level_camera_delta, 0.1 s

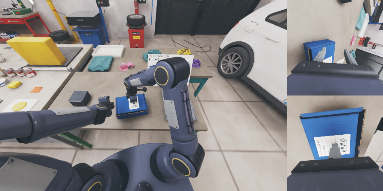R -77 621 432, 0 100 0, 18 0 -98, 0. L -227 520 359, -15 67 73, -13 -74 66, 60. Base. Camera 1589, 0 78 63, 100 0 0

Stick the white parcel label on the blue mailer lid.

R501497496499500500500 L488491503494501499500 B500500500
